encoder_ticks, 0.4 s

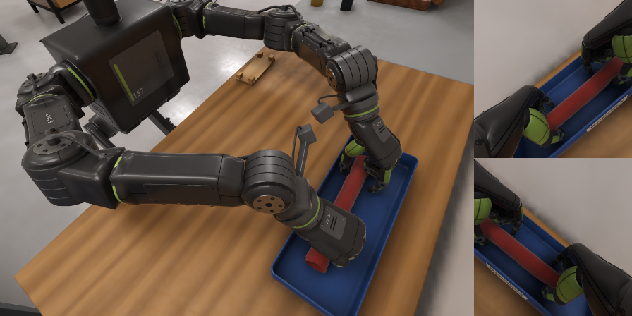R joints 104 18 -103 52 -82 53 -154, 695 -96 902, -2 14 -99, 98 21 1, 29, tips 15 16 124, 15 78 125, 6 44 71, -10 40 66, -22 39 59. L joints 92 13 -74 53 68 -68 35, 687 49 899, -2 -14 -99, -99 15 0, 29, tips 15 -16 124, 15 -78 125, 7 -43 71, -10 -41 64, -21 -40 57. Torso joints 255. Base. Camera 688 -302 1376, -41 42 -81, 79 61 -8
3231,2257,872,2644,1114,2656,293,29,15,16,124,15,78,125,6,44,71,-10,40,66,-22,39,59,3089,2194,1201,2650,2823,1274,2441,29,15,-16,124,15,-78,125,7,-43,71,-10,-41,64,-21,-40,57,255,0,0,2048

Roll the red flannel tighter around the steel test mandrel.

3225,2239,880,2604,1123,2664,267,28,15,17,124,15,76,125,6,43,74,-10,40,66,-21,40,59,3095,2178,1206,2611,2829,1277,2417,28,15,-17,124,15,-77,125,7,-43,75,-10,-41,66,-21,-40,58,255,0,0,2048
